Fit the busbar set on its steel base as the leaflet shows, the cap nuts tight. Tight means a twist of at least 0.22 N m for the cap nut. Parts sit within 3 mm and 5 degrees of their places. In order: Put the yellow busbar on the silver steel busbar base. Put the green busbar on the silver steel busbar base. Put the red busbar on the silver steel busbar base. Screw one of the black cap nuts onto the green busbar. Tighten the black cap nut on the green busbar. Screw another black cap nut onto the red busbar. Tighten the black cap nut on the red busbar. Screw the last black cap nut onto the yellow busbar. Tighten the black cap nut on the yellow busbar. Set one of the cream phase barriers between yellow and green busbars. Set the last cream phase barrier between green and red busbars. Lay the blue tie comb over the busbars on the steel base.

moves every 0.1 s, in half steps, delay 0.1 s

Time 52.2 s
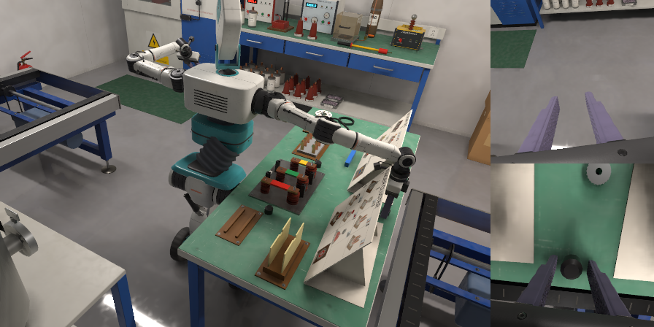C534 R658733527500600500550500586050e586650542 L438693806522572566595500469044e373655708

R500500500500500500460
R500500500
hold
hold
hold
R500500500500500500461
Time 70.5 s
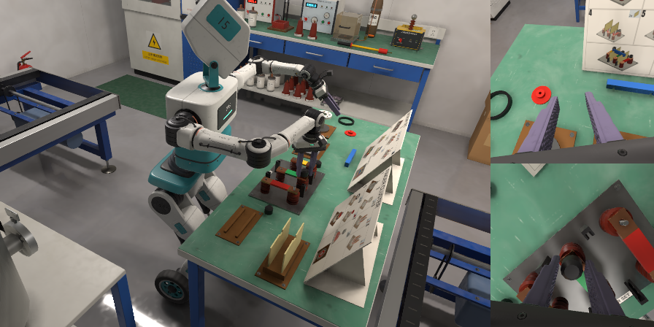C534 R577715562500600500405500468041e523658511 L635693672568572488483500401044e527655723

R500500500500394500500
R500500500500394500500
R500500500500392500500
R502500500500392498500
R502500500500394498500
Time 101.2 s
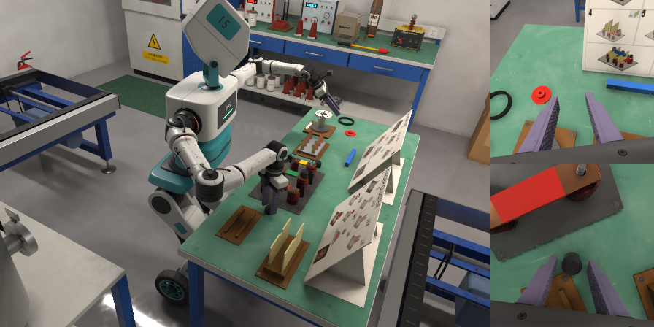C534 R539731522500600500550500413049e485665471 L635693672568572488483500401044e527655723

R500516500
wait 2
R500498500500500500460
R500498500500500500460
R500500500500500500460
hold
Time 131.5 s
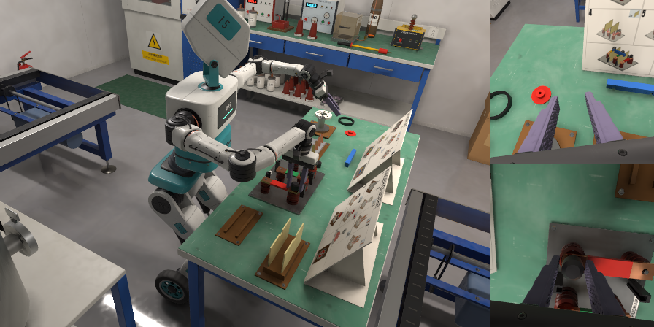C534 R565716539499600500414500550041e510657489 L635693672568572488483500401044e527655723

R500498502500454498500
R500500500500414500500
R500500500500394500500
R500500500500390500500
R500500500500390500500
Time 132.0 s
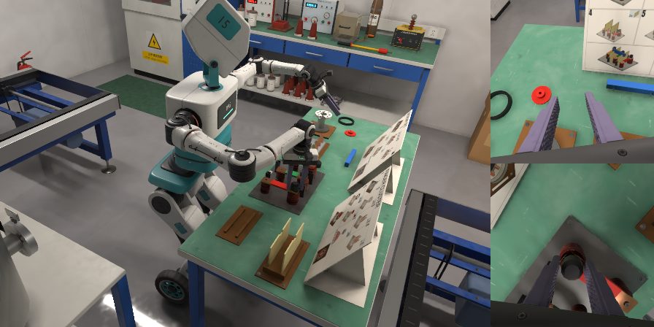C534 R565716539500600500403500478041e509657489 L635693672568572488483500401044e527655723

R502500500500392500500
R502500500500392500500
R500500500500390500500
R500500500500390498500
R500500500500392498500
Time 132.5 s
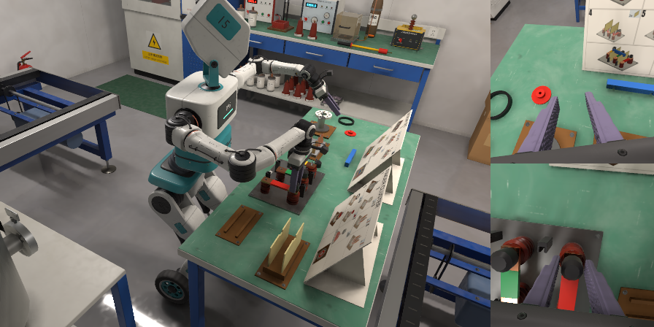C534 R565716539500600500469500405041e509657489 L635693672568572488483500401044e527655723

R500500500500392500500
R500500500500390500500
R500500500500390500500
R500500500500392500500
R500500500500392500500
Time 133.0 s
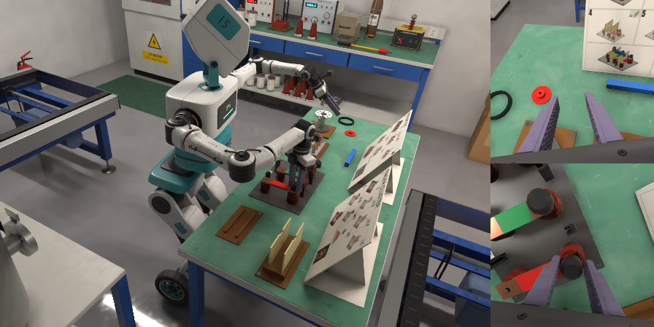C534 R565716539500600500565500424041e509657489 L635693672568572488483500401044e527655723

R500500500500390500500
R500500500500390500500
R500500500500390500500
R500500502500392500500
R500500500500392500500
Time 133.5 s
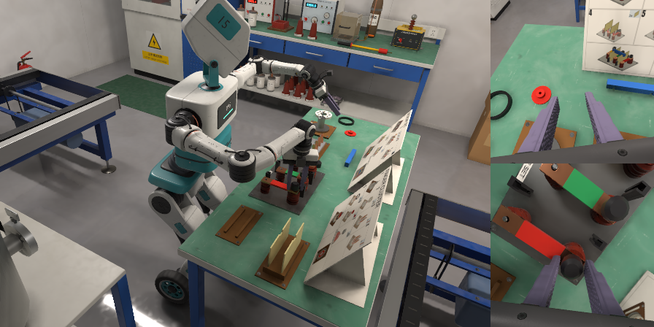C534 R565716539500600500600500507041e509658489 L635693672568572488483500401044e527655723

R500500500500390500500
R498500500500390500500
R498500500500392500500
R500500500500392500500
R500500500500390500500
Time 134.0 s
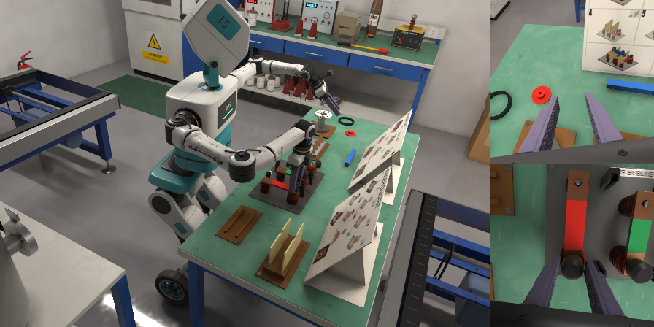C534 R565716539500600500537500593041e510658489 L635693672568572488483500401044e527655723

R500500500498390500500
R500500500498392500500
R502500500500398500500
R502500500500436500500
R500500500500478500500
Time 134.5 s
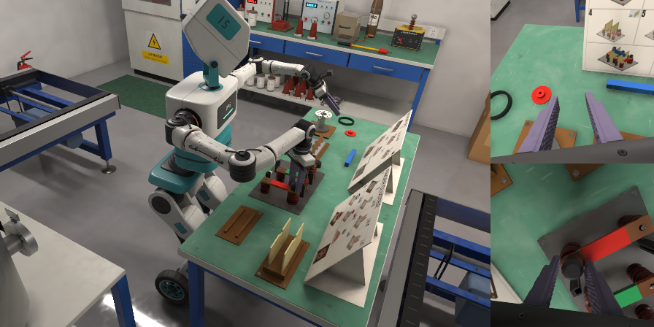C534 R565716539500600500451500587041e510657489 L635693672568572488483500401044e527655723

hold
R500500500500500500460
hold
hold
hold
hold
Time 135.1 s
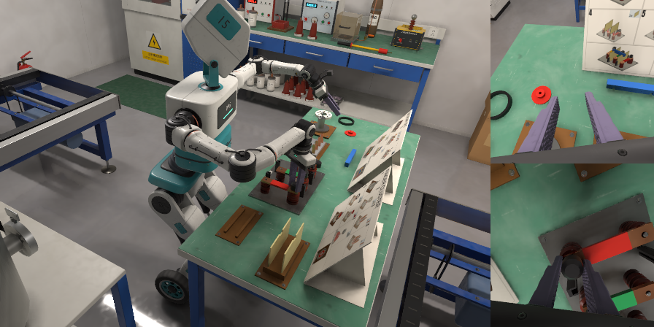C534 R565716539500600500450500586032e510658489 L635693672568572488483500401044e527655723

hold
R500500498500508500500
R500500498500544500500
R500500498500584500500
R500500500500602500500
R500500500500604500500e500494498
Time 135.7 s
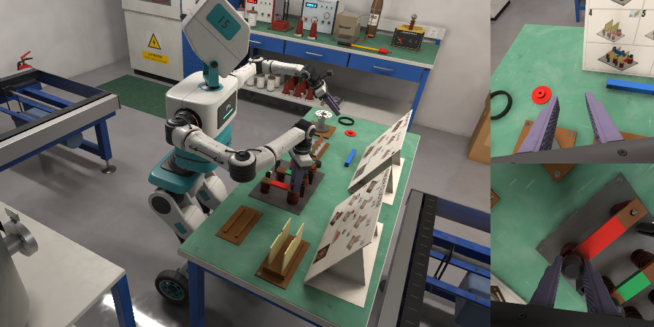C534 R565716539500600500499500600032e510658489 L635693673568572488483500401044e527655723

R500500500500606500500
R500500500500606500500
R500500500500604500500
R500500500500604500500
R500500500500606500500
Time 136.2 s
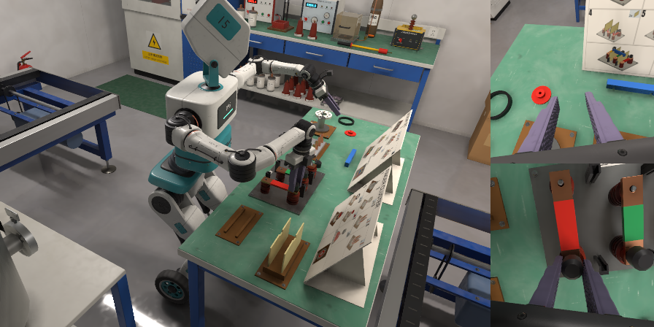C534 R565716539500600500583500556032e510657489 L635693672568572488483500401044e527655723

R500500500500606500500
R500500500500606500500
R500500500500606500500
R500500500500604500500
R500500500500604500500
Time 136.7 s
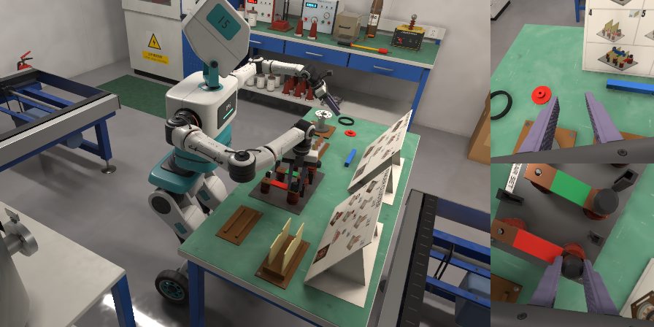C534 R565716539500600500595500470032e509658489 L635693672568572488483500401044e527655723

R502500500500606500500
R502502500500606500500
R502502500500606500500
R502502500500606500500e498494498
R502502500500604500500
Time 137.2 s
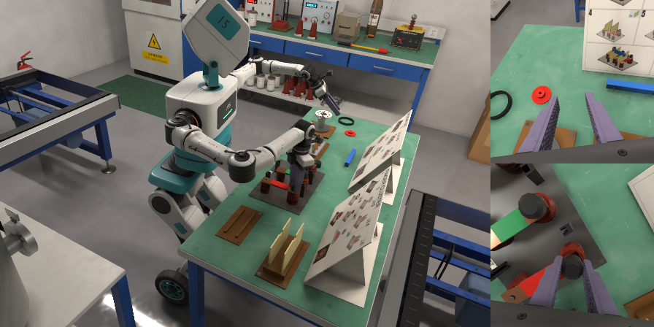C534 R565716539500600500517500402032e509657489 L635693672568572488483500401044e527655723

R502502500500604500500
R502502498500606500500
R502502498500606500500
R502502498500606500500
R502502498500598500500
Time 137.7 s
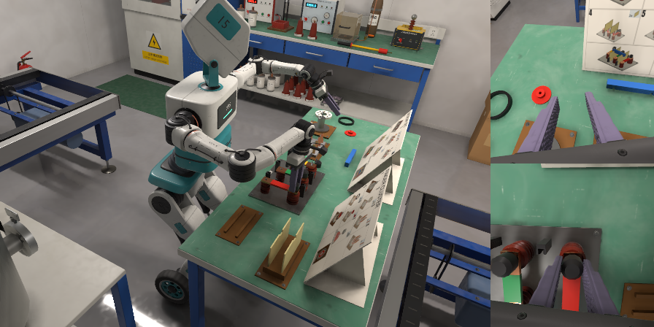C534 R565716539500600500428500431032e510657489 L635693673568572488483500401044e527655723

R502502498500564500500
R500502500
hold
R500502502500504500500
hold
R500502502500504500510 L498500498500498500507
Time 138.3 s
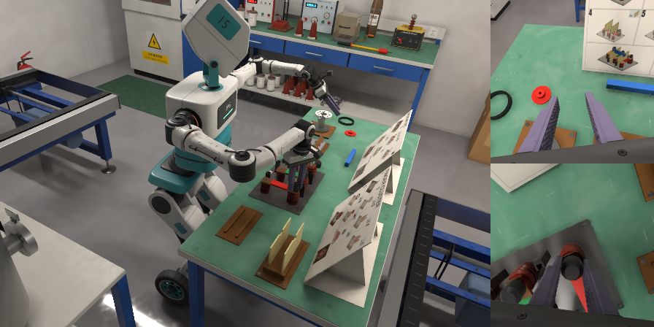C534 R565716539500600499412500452033e510657489 L635693672568572488483500401044e527655723

L493500484497492504500
R500498502 L486502467496486509500
R500482502 L474504442493474517500
R500462500500500498500 L463504422490464523500
R501442494491492492500 L459502413489460526500
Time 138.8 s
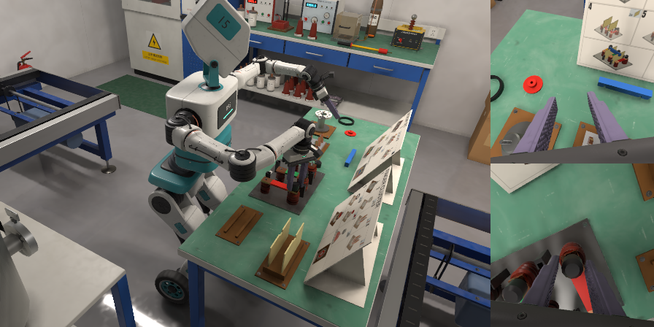C534 R565712539501600499412501453043e510656489 L629694661561579496503493400051e537652717

R501436486482484485500 L457504413489460526500
R501440482478478478500 L460504419489464524500e563470436
R500450476474476475500 L463504426490466523500
R498464469474476475500 L468508431490468521500
R494474464474474475500 L468518433490468521500
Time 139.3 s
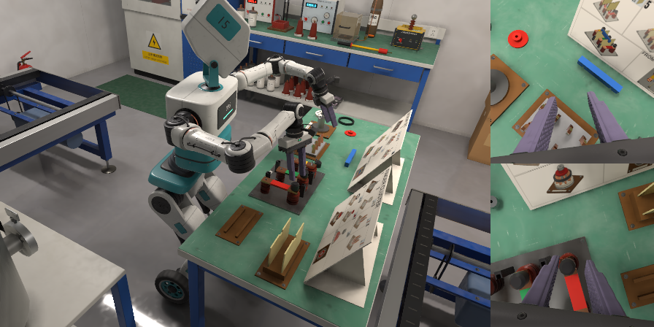C534 R565697533523595481424506436043e506646486 L619695639542591505538488408051e553645700

R491482458474474475500 L464534428488464522500
R490488455474476475500 L463548424487460526500
R489494451474476475500 L463562426487458528500
R489494451474476475500 L464570428487458526500
R486494457476478477500e446502464 L466572433487460526500
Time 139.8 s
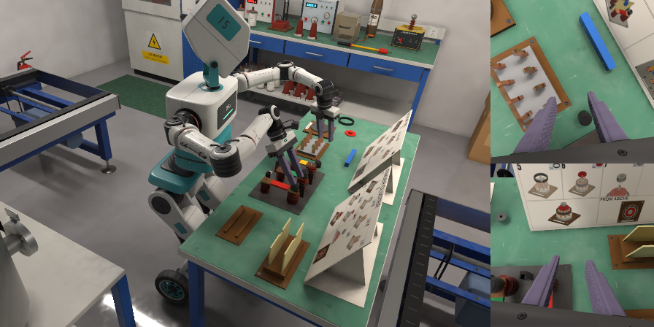C534 R562694521551580468442504418043e493646476 L609709619516599506571492430051e563648682

R488494465479480482500e450500471 L469568437487462524500
R494496479488488490500 L476554451490470519500
L484536467494480513500
L491518482
hold
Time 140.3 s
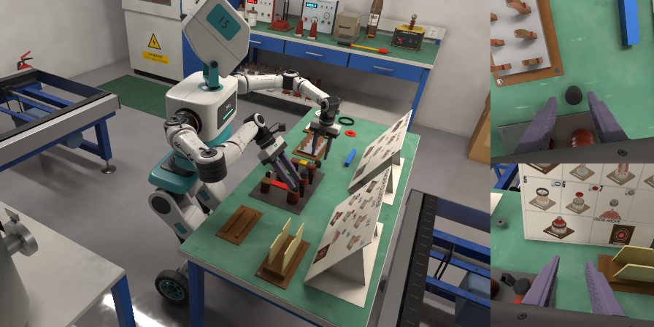C534 R561693516561572466451500413043e486646472 L603721608500600501586501450051e567654674

L500500500498500500500
hold
L500502500
L500514498
L502530498
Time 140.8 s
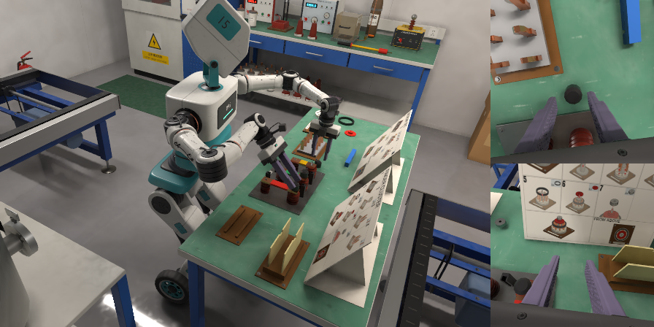C534 R560693516561572466450500413043e486646472 L603722608500600500586500450051e567655674

L502542500
L500544500
L500538500
L500528498e500506498
L500514500e500498500
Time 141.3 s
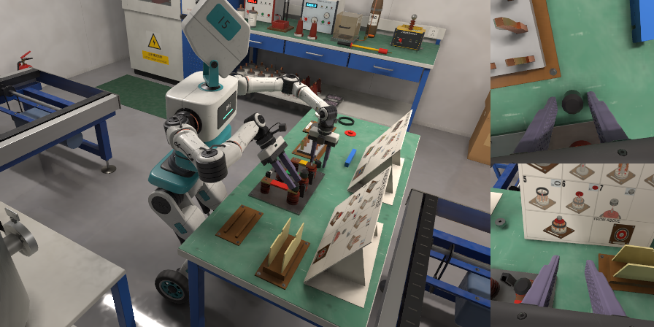C534 R560693516561572466450500413043e486646472 L603732608500600500586500450051e567659673

L500504500
hold
L500500500500500500460
L500500500500500500460
L500500500500500500460
hold
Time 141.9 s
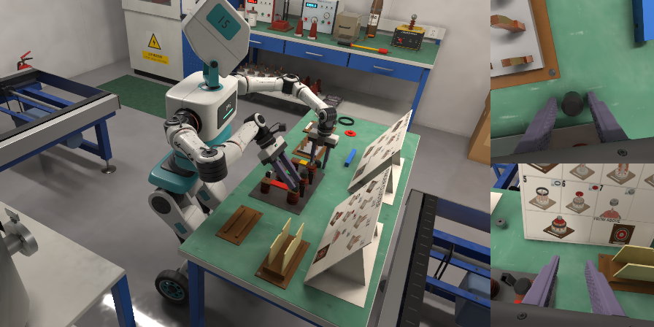C534 R560693516561572466450500413043e486646472 L603733608500600500586500450042e567659673

L500500500500500500460
L500500500500500500490
L500500500500500500490
L500500500500500500490
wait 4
L498484498
L495464493500496500500
L491440484500492500500
L486424475500488500500
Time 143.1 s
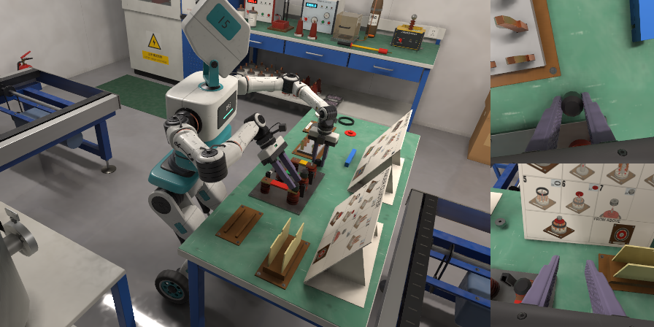C534 R560693516561572466450500413043e486646472 L602728607500600500587500451033e567656673

L483416468500486500500
L480418464500484500500
L479438462500486500500
L477464459500488502500
L471484448500488502500
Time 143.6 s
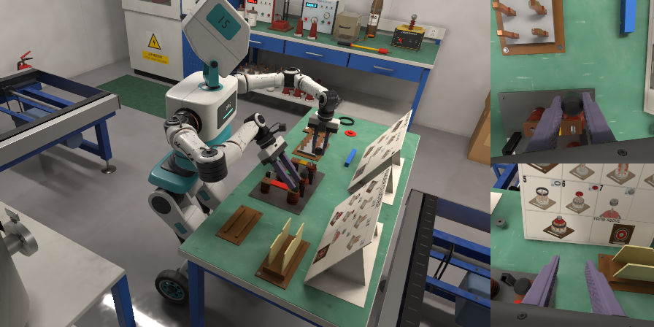C534 R560693516561572466450500413043e486646472 L597709597500600499593499463033e568648666

L466496441500490500500
L473506450500492498500
L483512468500494500500
L492510486
hold
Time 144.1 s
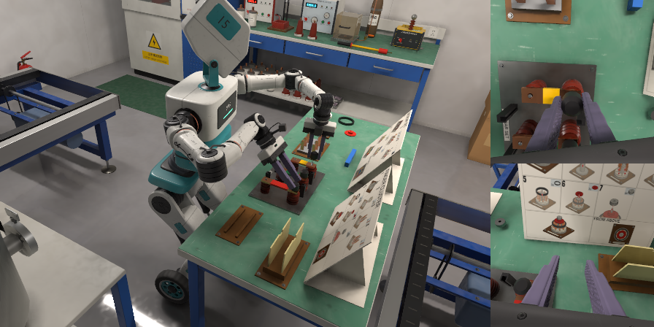C534 R560693516561572466450500413043e486646472 L590709586500600500596500471033e569648657

hold
L500498500
L498500500
L498502498
L499508496
L499516496
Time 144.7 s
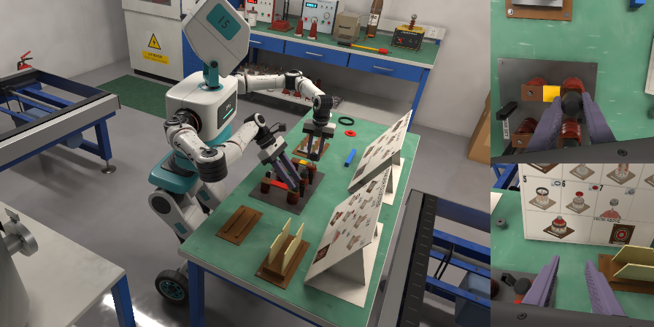C534 R560693516561572466450500413043e486646472 L590709585500600500596500470033e569648657

L498520498
L500522500
L500522500
L500514500
hold
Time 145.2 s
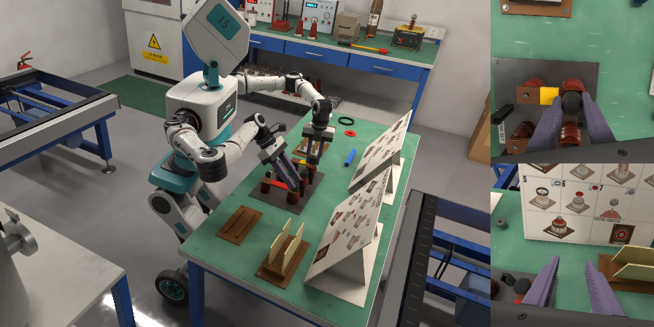C534 R560693516561572466450500413043e486646472 L590715585500600500596500470033e569650657

hold
L498504500500544500500
L498504500500588500500
L498504500500604500500
L498504500500606500500
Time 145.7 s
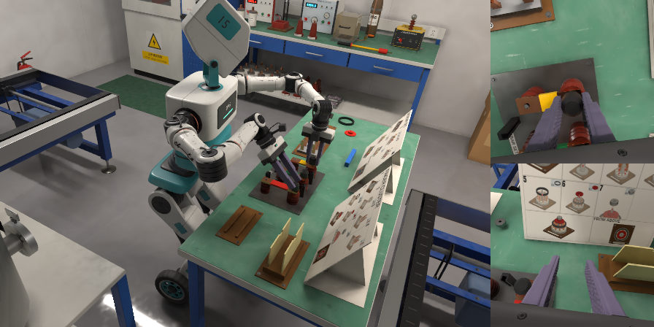C534 R560693516561572466450500413043e486646472 L590715585500600500582500442033e569651657

L498502500500606500500
L498502500500606500500
L498502500500606500500
L498502500500606502500
L498502500500606502500e501500496
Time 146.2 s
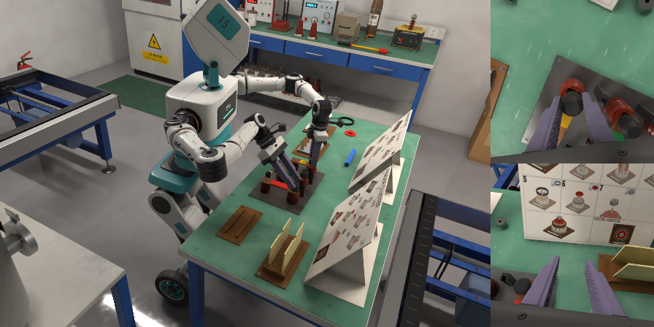C534 R560693516561572466450500413043e486646472 L590715585500600500488500401033e569652657

L498502500500606500500
L498502500500606500500
L498502500500604502500
L498502500500604500500
L498502500500606500500
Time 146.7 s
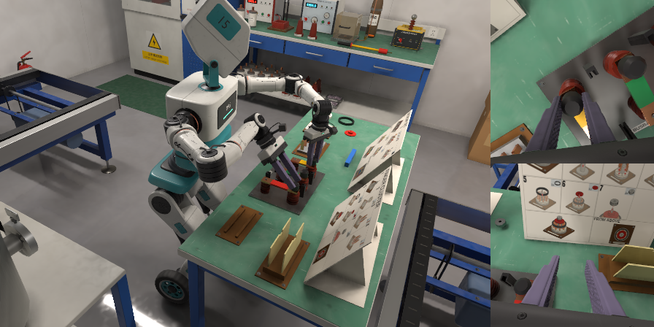C534 R560693516561572466450500413043e486646472 L590715585500600500410500456033e569652657

L498502500502606500500
L498502500502604500500
L498502500502604500500
L498502500502604500500
L500502500502606500500
